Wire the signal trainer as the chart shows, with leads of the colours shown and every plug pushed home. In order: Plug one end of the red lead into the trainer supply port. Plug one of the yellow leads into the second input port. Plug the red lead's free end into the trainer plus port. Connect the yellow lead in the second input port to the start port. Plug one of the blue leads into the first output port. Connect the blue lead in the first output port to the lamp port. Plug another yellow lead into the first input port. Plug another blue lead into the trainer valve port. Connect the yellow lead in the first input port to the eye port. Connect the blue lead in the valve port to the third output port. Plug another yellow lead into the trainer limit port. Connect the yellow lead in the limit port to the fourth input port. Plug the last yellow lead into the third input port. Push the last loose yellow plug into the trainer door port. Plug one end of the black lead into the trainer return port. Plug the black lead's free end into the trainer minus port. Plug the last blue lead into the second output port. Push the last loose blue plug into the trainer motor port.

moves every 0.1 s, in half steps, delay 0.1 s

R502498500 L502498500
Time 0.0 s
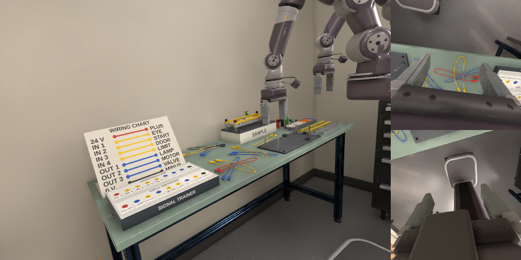C513 R654533511500600500585500553094e695421501 L575550460501600500415500447094e605430453

B501502500
B502507500
R502500500 B505515501
B508523502
B510530502
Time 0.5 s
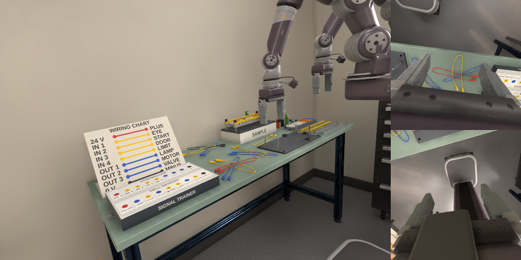C513 R650533510500600500585500553094e692421501 L571550459500600500415500447094e601430452

B512536502
B514542502
B516548503
B518553504
B519557504
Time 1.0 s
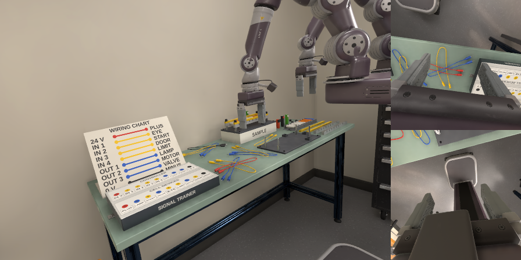C513 R623533503500600500584500554094e664421494 L545550451500600500416500446094e574430444

B520560503
B521563503
B521565504
B522566504
B522566504
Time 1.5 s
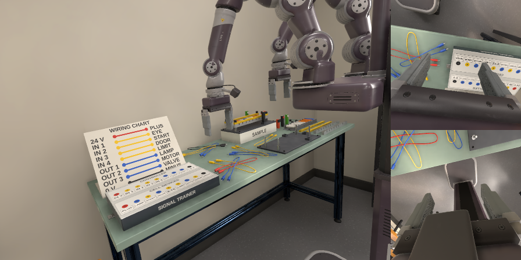C513 R587533493501600500583500555094e629421485 L509550440501600500417501445094e539430434

B522565504
B521562504
B520560504
B519557504
B517553503
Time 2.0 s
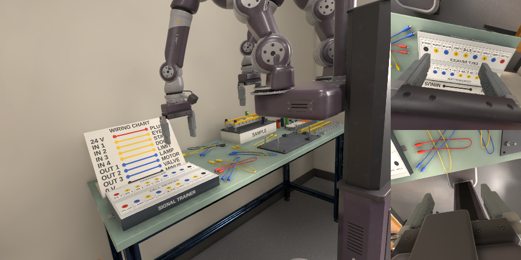C513 R555533484501600500582499557094e601421477 L478550430501600500418501443094e512430425

B516548503
B514542503
B512536502
B510529501
B507521501
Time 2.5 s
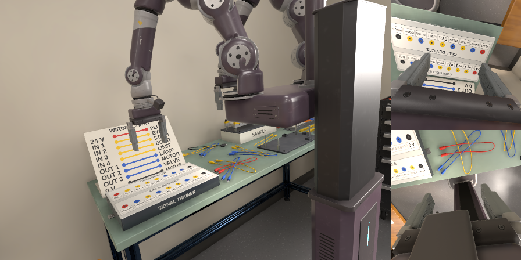C513 R529533476501600500582499557094e572420469 L453551421501600500418501443094e484430416

B505514501
B502507501
hold
hold
hold
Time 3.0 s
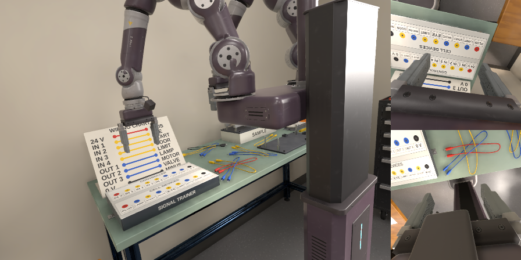C513 R526533474501600500582500558094e568420467 L450550419501600500418500442094e480430414

hold
hold
R515498511500504500500 L494502517502496502460
R534494525500508500500 L489504537507492505460
R560492543500514500500 L482508560509486511460
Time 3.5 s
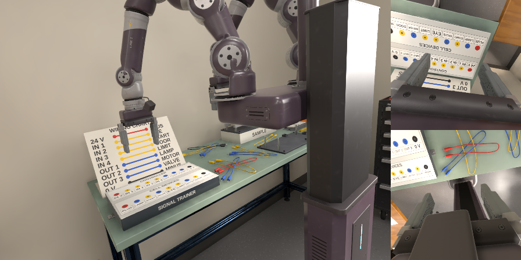C513 R529533477501600500583500555094e570420468 L448551423499600502420501440064e479431416

R580488559500520500500 L471510581513482515460
R593486570500524500500 L469514595516478517466
R597486573502524500500 L467516603518474516500
R597488573502524498500 L470518607518472516500
R595488569502524498500 L474516607518470516500
